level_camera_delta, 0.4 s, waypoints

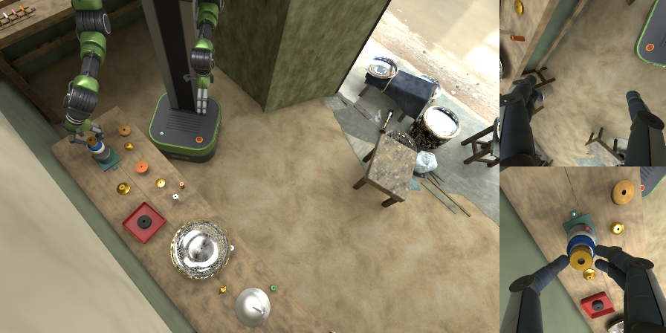R -549 1047 551, 1 100 1, 87 -1 49, 36, tips 0 -28 144, 12 25 146, -12 25 146. L -114 1068 776, -2 90 -43, 4 43 90, 126, tips 0 75 145, 12 -74 147, -12 -74 147. Base. Camera 1226, 8 91 40, 100 -9 0

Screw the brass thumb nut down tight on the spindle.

R498499499498406501493t500504501i500497500m500498500 L500500500 B500500500
